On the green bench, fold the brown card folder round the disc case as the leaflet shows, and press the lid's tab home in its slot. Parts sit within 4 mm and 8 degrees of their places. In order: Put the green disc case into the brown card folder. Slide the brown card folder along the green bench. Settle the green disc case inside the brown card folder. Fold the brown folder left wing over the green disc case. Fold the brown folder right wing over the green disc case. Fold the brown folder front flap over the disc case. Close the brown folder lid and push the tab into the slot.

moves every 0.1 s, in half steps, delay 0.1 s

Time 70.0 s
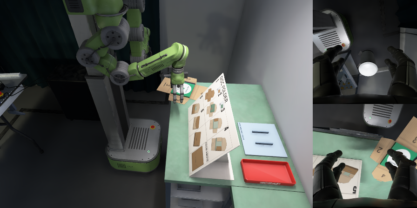C545 R518685459500600500483500599103t518440647i518559647m482559647r482441647e446648458 L468729614498600497538503592103t518560647i518440647m482440647r482560647e458675540

R506508515500442500500t500505500i500489500m500489500r500511500e506508499 L593466515492500501500t500495500i500512500m500512500r500488500
R509508517500440500500t500506500i500489500m500489500r500511500 L598464510492500501500t500495500i500512500m500512500r500488500
R509510517500440500500t500507500i500496500m500496500r500504500 L602462503492502501500t500494500i500512500m500512500r500488500
R508510515502442500500t500508500i500496500m500496500r500504500 L600462491490502501500t500492500i500512500m500512500r500488500
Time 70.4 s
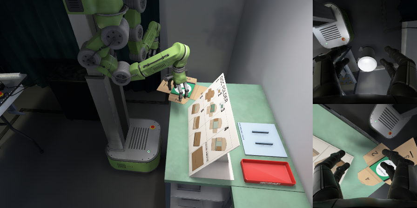C545 R519687463499600499443500582084t518447647i518547647m482547647r482453647e447648457 L489722616496600492539509592083t518553647i518454646m482454647r482546647e459674553

R508508513502442498500t500508500i500497500m500497500r500503500 L596462482490500501500t500492500i500512500m500512500r500488500
R506508513500440498500t500501500i500493500m500493500r500507500 L595464470490500501500t500491500i500512500m500512500r500488500
R506508515500440500500t500509499i500478497m500478497r500522497 L591464458490500501500t500491500i500512500m500512500r500488500
R506508515500442500500t500501500i500499500m500499500r500501500 L585464449490500501500t500491500i500512500m500512500r500488500
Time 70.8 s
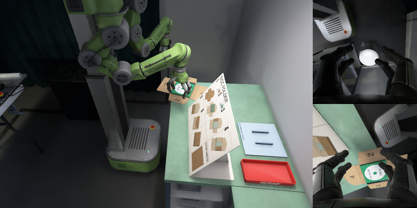C545 R521689466499600500414500550069t518454647i518539647m482539647r482461647e448647458 L509715610493599486539516591058t518542647i518468647m482468647r482532647e465670561

R508510513502442500500t500507499i500494499m500494499r500506499e510516501 L580466440490500501500t500489500i500505500m500505500r500495500
R508512515502442500500t500498500i500511501m500511501r500489501 L573468433492500501500t500488500i500505500m500505500r500495500
R511512519500442498500t500499500 L568472425492500501500t500488500i500503500m500503500r500497500
R511516519500442498500 L561474418490500501500t500497499i500507499m500507499r500493499
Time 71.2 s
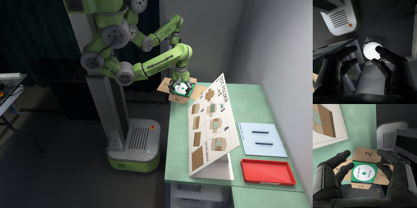C545 R524691469500600499401500510068t518457647i518541647m482541647r482459647e451649458 L525708596491598481538521590037t518528647i518475647m482475647r482525647e470661563

R511516521502440500500 L552476411490500501500t500489497i500520494m500520494r500480494
R513516520502440500500e515510504 L542478405490500501500t500498500i500501500m500501500r500499500
R513516518500442500500 L534482402490500501500t500490498i500509497m500509497r500491497
R513516518500442498500 L526486399488500504500t500501501i500490503m500490503r500510503
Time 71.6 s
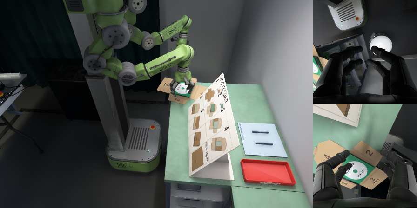C545 R527695474499600500405499468071t518456647i518544647m482544647r482456647e454650459 L534704577488596475538527588021t518522646i518484645m482484645r482516645e472657561

R511516521502442498500 L519488398488500504500
R511516521502442500500 L513490395490500501500
R513514520500442500500 L511492395490500501500
R513516520500440498500 L509496394490500501500
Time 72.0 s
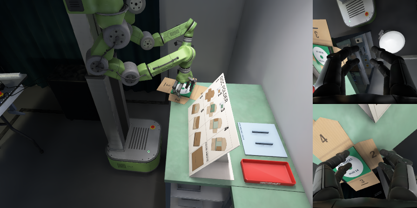C545 R530698478499600500427499431071t518456647i518544647m482544647r482456647e457650460 L538702555486594469537534586029t518523646i518478647m482478647r482522647e473657558

R513520518502442498500 L507502400490500501500
R511532517502450500500 L504510415
R510540515502462500500 L499518436
R505540509500478498500 L494522460
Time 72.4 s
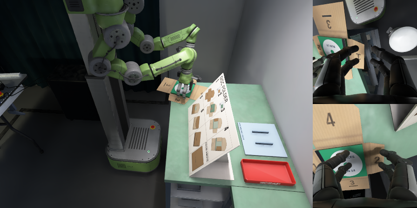C545 R533705482499600500457500410071t518456647i518544647m482544647r482456647e459651461 L539704537485593466537537585029t518523646i518478647m482478647r482522647e473663556

R500532502 L493522479
R498518500 L492516489
R495518497 L495510495
Rr500498501
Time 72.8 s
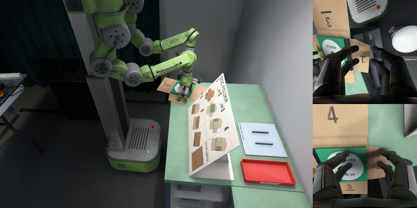C545 R533708482501600501461502408071t518456647i518544647m482544647r482458645e459653461 L538707534485593466537537585029t518523646i518478647m482478647r482522647e472666556

hold
L500500500
Rr500497502
hold
hold
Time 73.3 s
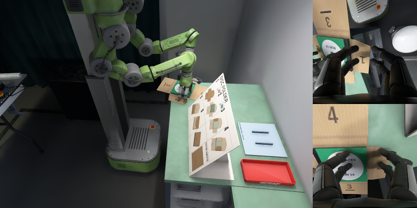C545 R533708482501600502461503408071t518456647i518544647m482544647r482457645e459653460 L538707534485593465537538585029t518523646i518478647m482478647r482522647e472666556

Rr500496503 L503510504487500506500
L505522505473500512500e520498509
Rr500496503 L503528506468500515500e524498511
R496516499494502503500 L500524498470500515500
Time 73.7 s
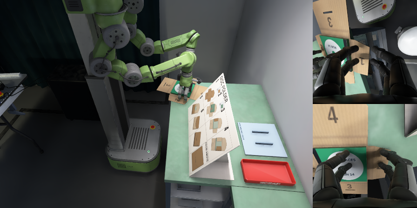C545 R533708482501600502461503408072t518456647i518544647m482544647r482457646e459653460 L538711534479585452534552578029t518523646i518478647m482478647r482522647e475666557

Rr500495502 L494516487481500509500
Rr500494502 L491502477
Rr500493502 L491486481502498498500
L494474489508498497500
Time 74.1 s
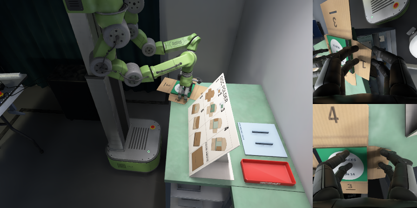C545 R533708483501600503461503408072t518456647i518544647m482544647r482458646e459653460 L536712531476580445532560574029t518523646i518478647m482478647r482522647e475667557

Rr500492502 L497464490517500491500
L494462485527502488500
L488466475532500485500
Rr500492502 L485470468530500481500t500499500
